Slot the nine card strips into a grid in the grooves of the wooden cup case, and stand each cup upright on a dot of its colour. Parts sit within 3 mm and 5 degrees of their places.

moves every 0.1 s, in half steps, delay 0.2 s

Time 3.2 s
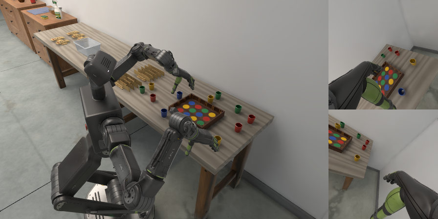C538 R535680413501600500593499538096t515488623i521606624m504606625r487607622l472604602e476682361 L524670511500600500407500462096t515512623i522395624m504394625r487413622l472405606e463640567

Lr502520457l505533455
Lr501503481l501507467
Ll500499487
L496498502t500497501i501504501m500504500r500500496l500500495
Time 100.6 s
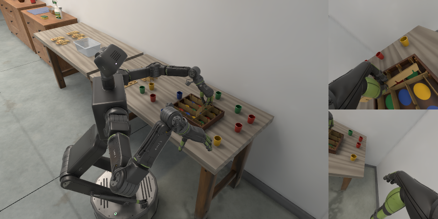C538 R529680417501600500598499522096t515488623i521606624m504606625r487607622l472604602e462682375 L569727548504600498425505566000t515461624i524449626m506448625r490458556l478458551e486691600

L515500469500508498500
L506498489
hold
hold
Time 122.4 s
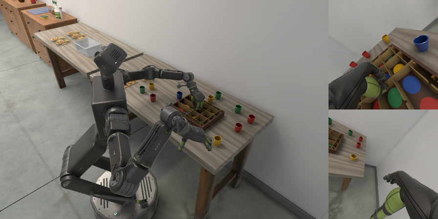C538 R529680417501600500598499522096t515488623i521606624m504606625r487607622l472604602e462682375 L553742561503600493439508579000t516462624i524446626m508448625r490457556l478459551e470702615

L496470503t499518500i500483500m500480500r500503503l500501504
L495446507t499514500m499485500r500502506l500501503
L490430514500498498500t500508500r500501504l501501505
L473442540500486500500t500502500i500498500r500500503e470470534
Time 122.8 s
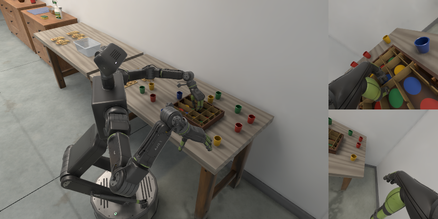C538 R529680417501600500598499522096t515488623i521606624m504606625r487607622l472604602e462682375 L553738562503600493439508579028t515475624i524432625m508432625r490460558l478460554e470699616

L453466567500474502500r500500502l501501504e442476551
L442484586500470502500r500500502l500500502e423484557
L439490590500468502500r500500502
L439492590500466502500r500500502l500500501
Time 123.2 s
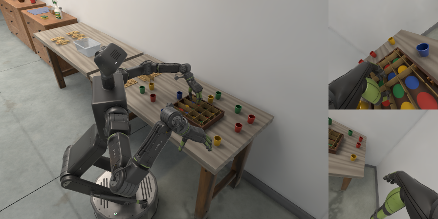C538 R529680417501600500598499522096t515488623i521606624m504606625r487607622l472604602e462682375 L546728572504600494429507570036t515479624i523428625m507428625r490460563l479461558e459694626

L439492590500466502500r500500502
L439492592500468502500
L439494592500468502500
L439496592500466502500
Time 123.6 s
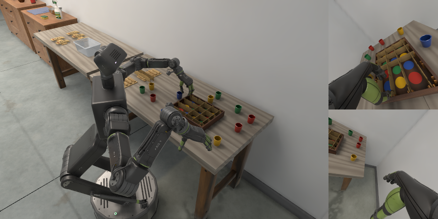C538 R529680417501600500598499522096t515488623i521606624m504606625r487607622l472604602e462682375 L533726592504600495413506550036t515479624i523428625m507428625r490460565l478461560e439691635

L439496592500464502500
L439496590501464504500
L439496588501466504500
L439496590500466502500
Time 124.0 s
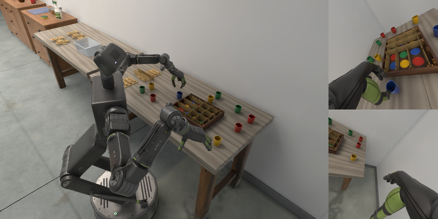C538 R529680417501600500598499522096t515488623i521606624m504606625r487607622l472604602e462682375 L520725613504600496403505525036t515479624i523428625m507428625r490460566l479461560e420686638

L437500589500466502500
L436500587500468502500
L434502587500468502500
L434502587500468502500
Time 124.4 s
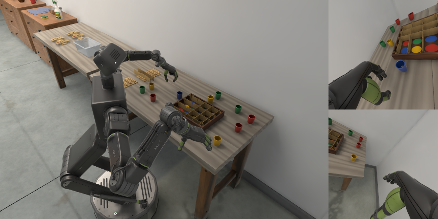C538 R529680417501600500598499522096t515488623i521606624m504606625r487607622l472604602e462682375 L507725633503600497400503499036t515479624i523428625m507428625r490460566l479461560e403679637

L432504585500468502500e446478483
L432504583500468502500
L429502582500470502500
L427504580501470504500
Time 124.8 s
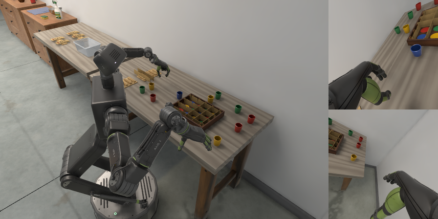C538 R529680417501600500598499522096t515488623i521606624m504606625r487607622l472604602e462682375 L492726652503600498403502475036t515479624i523428625m507428625r490460566l479461560e391673633

L427504580503472504500
L427506578502472502500
L427506578500472502500
L426506576500472502500
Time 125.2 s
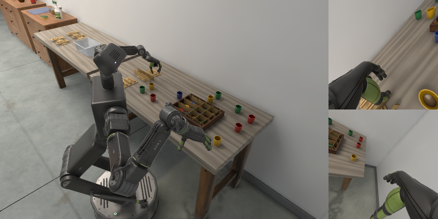C538 R529680417501600500598499522096t515488623i521606624m504606625r487607622l472604602e462682375 L476727670501600499411501454036t515479624i523428625m507428625r490460566l479461560e384668629

L430506574500474502500
L442518561500478502500e491504496
L459530542500484502500
L480532522
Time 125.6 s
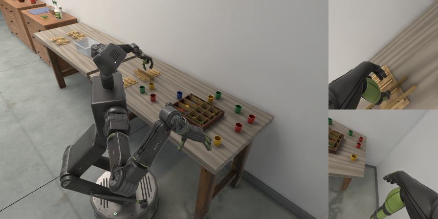C538 R529680417501600500598499522096t515488623i521606624m504606625r487607622l472604602e462682375 L460729687501600499422500437036t515479624i523428625m507428625r490460566l479461560e381667628

L495528507
L502516502
L502504500
hold
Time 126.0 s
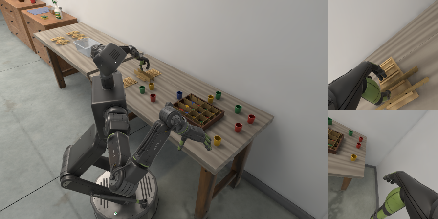C538 R529680417501600500598499522096t515488623i521606624m504606625r487607622l472604602e462682375 L456736691500600499425500433036t515479624i523428625m507428625r490460566l479461560e382669628

hold
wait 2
L504498497
L506498497
hold
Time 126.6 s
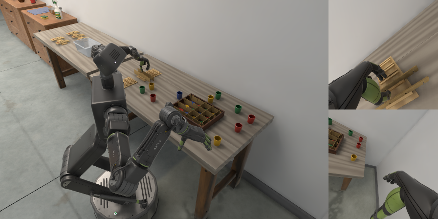C538 R529680417501600500598499522096t515488623i521606624m504606625r487607622l472604602e462682375 L456736691500600499425500433036t515479624i523428625m507428625r490460566l479461560e381668628

hold
hold
L500506498502498500500t500495500i500505500m499505500
L500514498
L500526500t500495500i500505500
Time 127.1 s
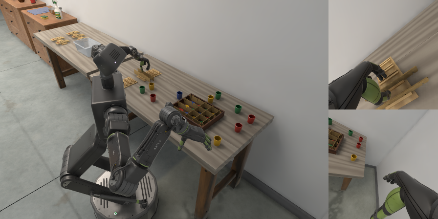C538 R529680417501600500598499522096t515488623i521606624m504606625r487607622l472604602e462682375 L456736691500600500425500433036t515479624i523428625m507428625r490460566l479461560e382668628

L502534500t500496500i500505500m500505500
L502528500t500496500i500505500
L502518500t500496500i500505500m500504500
L502510498t500496500i500505500m500505500
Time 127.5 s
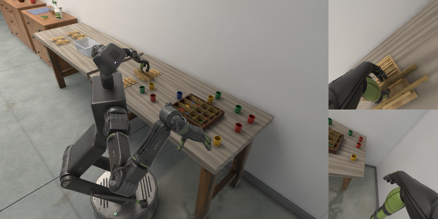C538 R529680417501600500598499522096t515488623i521606624m504606625r487607622l472604602e462682375 L456742691500600500426500433023t515473624i524435625m506435625r490460566l479461560e383669629

Lt500496500i500505500
Lt500496500i500505500m500505500
Lt499496500i500505500m500505500
Lt499496500i500505500m500505500
